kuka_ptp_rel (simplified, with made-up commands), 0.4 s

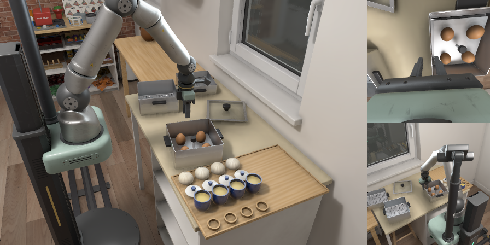R joints 15 27 18 119 -14 36 20, 479 -2 132, -1 0 -100, -14 -99 0, 30. Torso joints 493. Base. Camera 52 -1066 837, 30 78 -55, 93 -37 -1

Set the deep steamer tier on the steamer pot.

PTP_REL {A1 1.03, A2 0.94, A3 -0.26, A4 -0.32, A5 0.08, A6 -0.89, A7 -1.14}
